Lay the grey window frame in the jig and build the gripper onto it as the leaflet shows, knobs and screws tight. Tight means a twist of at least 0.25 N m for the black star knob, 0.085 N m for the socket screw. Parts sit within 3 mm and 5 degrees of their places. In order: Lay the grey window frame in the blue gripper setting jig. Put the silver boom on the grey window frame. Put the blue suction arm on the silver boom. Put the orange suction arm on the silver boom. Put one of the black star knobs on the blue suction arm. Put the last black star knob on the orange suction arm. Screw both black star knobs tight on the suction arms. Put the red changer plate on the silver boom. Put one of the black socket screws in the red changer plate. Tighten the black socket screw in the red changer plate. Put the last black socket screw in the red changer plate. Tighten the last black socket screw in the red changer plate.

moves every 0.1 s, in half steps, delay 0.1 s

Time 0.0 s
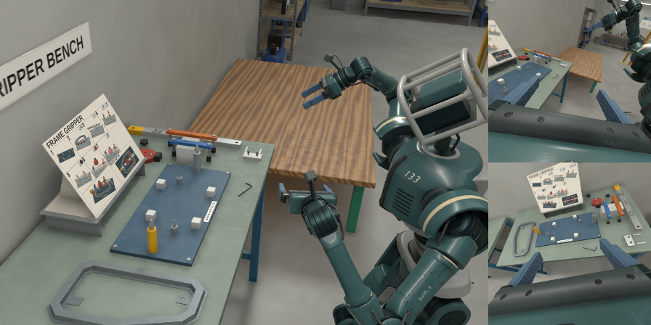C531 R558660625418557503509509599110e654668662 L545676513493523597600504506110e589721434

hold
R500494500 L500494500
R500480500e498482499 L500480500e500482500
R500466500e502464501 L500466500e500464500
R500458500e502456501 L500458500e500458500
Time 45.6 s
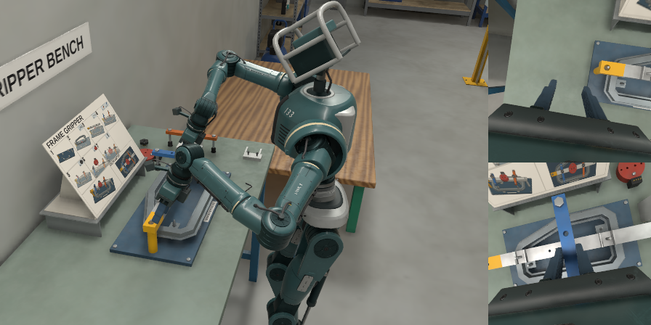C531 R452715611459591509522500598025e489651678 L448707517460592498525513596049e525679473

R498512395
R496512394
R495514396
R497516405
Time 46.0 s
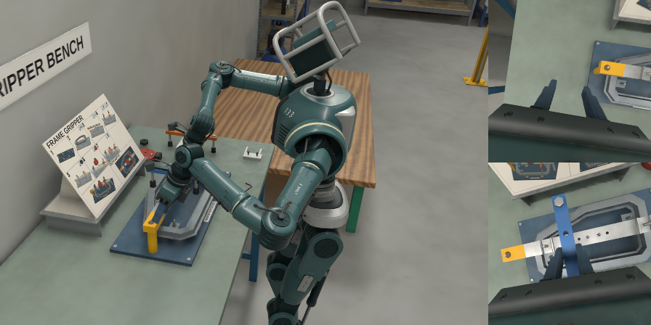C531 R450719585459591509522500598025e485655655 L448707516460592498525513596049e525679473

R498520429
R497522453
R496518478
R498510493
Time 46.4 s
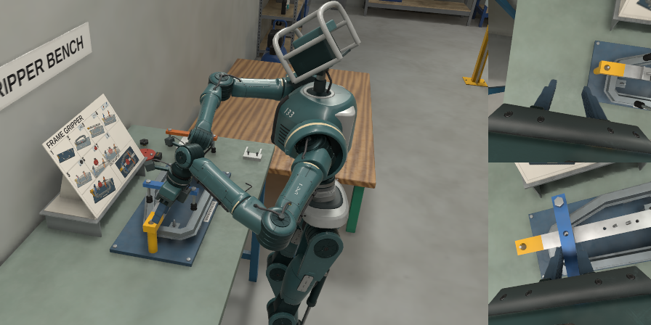C531 R450723576458591509522500598025e486659644 L448707516460592498525513596049e525679473

R499504502
hold
hold
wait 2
R500502500
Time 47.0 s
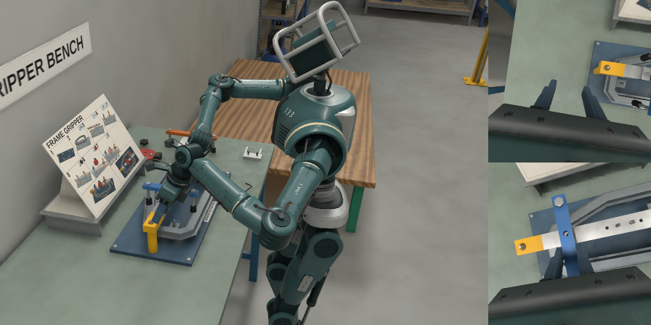C531 R450724576458590509522501598025e486660644 L448707516460592498525513596049e525679473

R500506500
R500510500
R500512500
R502516501
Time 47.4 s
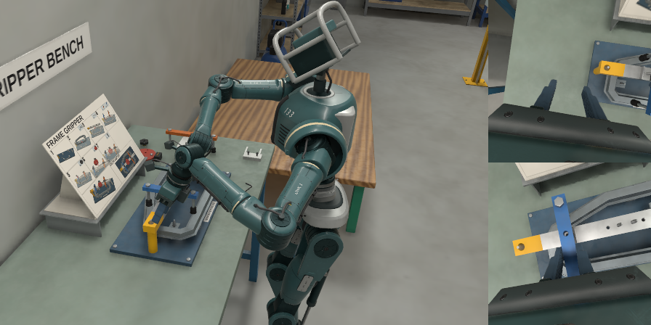C531 R450726576458590509522501598025e486661643 L448707516460592498525513596049e525679473

R502520501
R500522500
R500524500
R500522500
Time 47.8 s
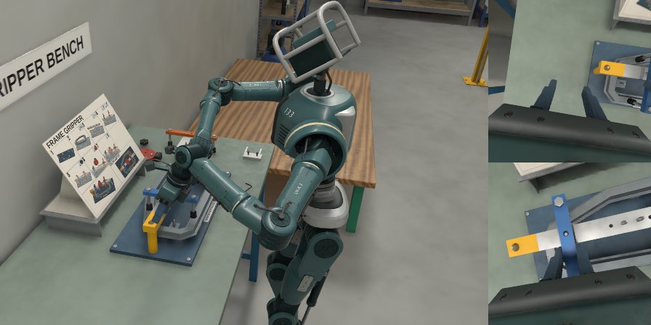C531 R450732576458590509522501598025e486664643 L448707516460592498525513596049e525679473

R502516501
R502510501
hold
R500500500
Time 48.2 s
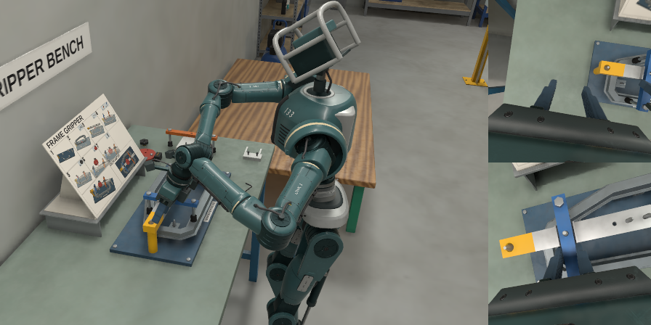C531 R450734576458590509522501598025e486665643 L448707517460592498525513596049e525679473

hold
hold
R500500500500500500520
hold
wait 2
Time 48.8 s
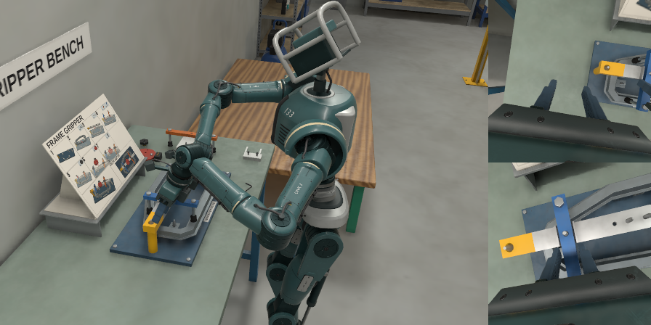C531 R450734576458590509522501598042e486665643 L448707517460592498525513596049e525679473

hold
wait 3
R500490500
R499480502
R501466511
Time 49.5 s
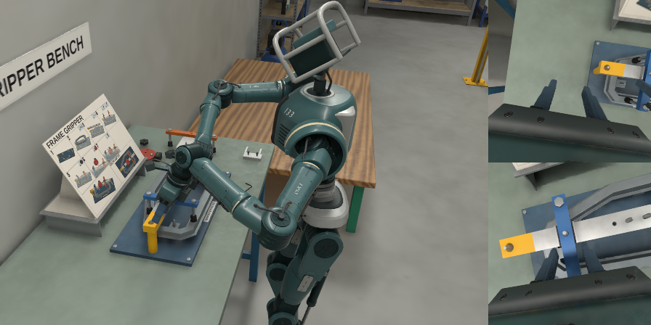C531 R450732576458590509522501598045e486664643 L448707516460592498525513596049e525679473

R503458526
R504464556
R505476581e495472580
R507486598e500474592
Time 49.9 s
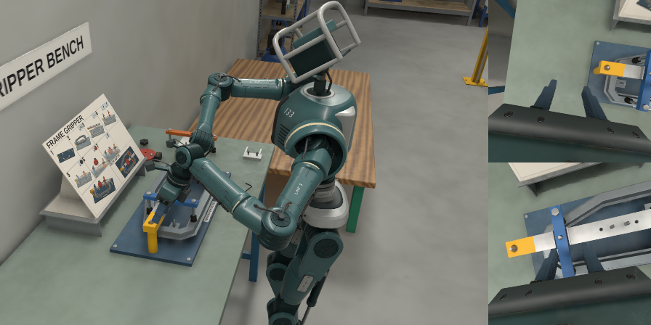C531 R451725585458590508522501598045e485658655 L448707516460592498525513596049e525679473

R508492607501500498503e507478602
R508494607
R508496607
R510498607
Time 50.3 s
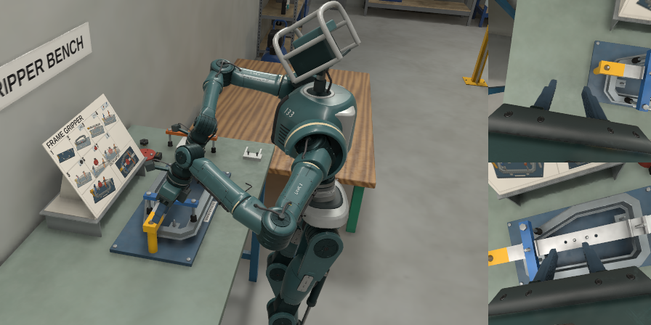C531 R453723608458591508521501598048e488654678 L448707516460592498525513596049e525679473

R510498607501500498500
R508498607
R508500607e551494588
R508502607501500498500
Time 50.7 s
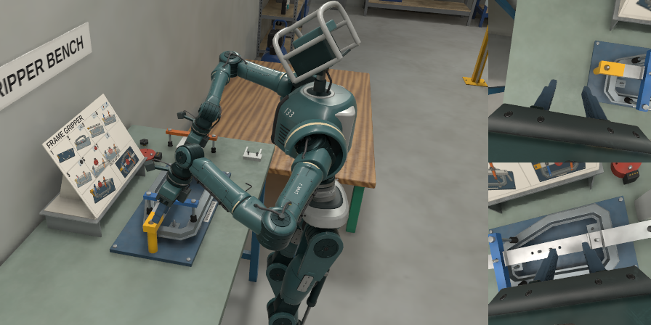C531 R456722635459591508521501598048e499654700 L448707517460592498525513596049e525679473

R509502605
R508504607501502498500
R508508607501502498503
R508510607e581510566
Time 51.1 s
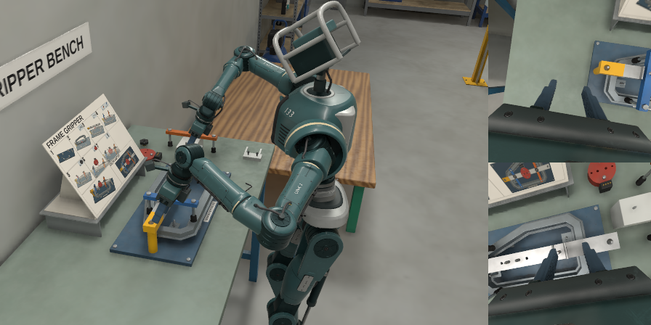C531 R458723658460591508522501598048e515656718 L448707517460592498525513596049e526679473

R509512605e583510558
R509514605501500498500
R509516605
R509518605
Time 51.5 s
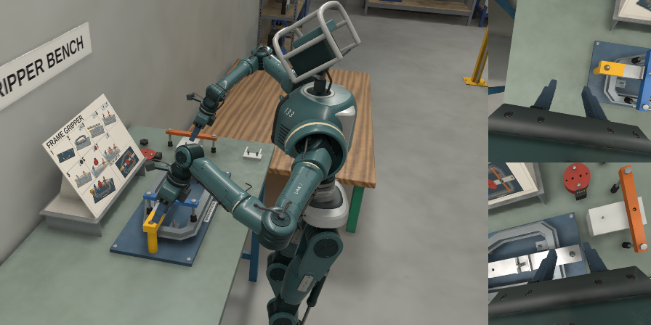C531 R460726679461592508522501598051e534660729 L448707517460592498525513596049e526679473

R509518605
R509518605
R507520602
R507522596501500498500
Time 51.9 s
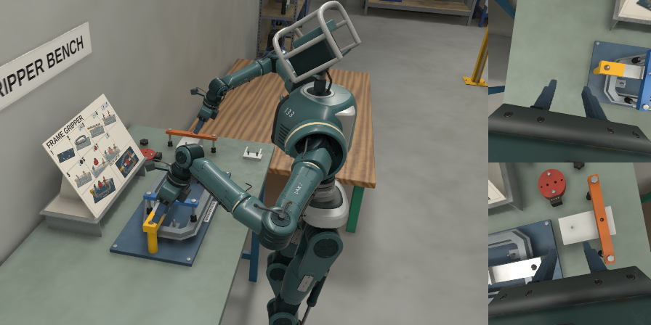C531 R463730705461592508522501598051e549664733 L448707517460592498525513596049e526679473

R506524585
R505526562
R502526534
R502520513
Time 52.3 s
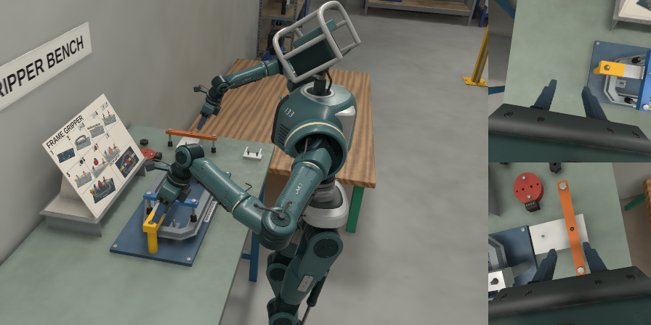C531 R464735718462592508521500598051e555666734 L448707517460592498525513596049e526679473

R501514502
R500506500
hold
hold
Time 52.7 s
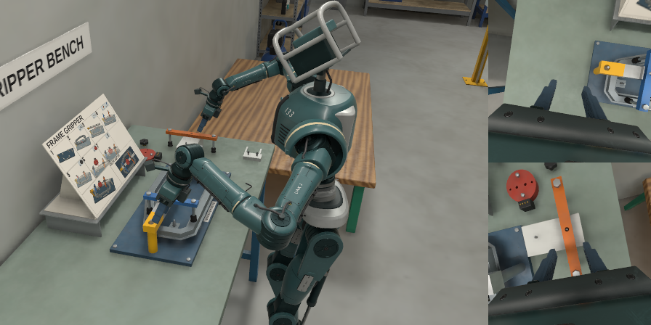C531 R464738719462592508522500598051e554666734 L448707517460592498525513596049e525679473

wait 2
R498502499
R496506501
R493516502
R491522502
R491528502
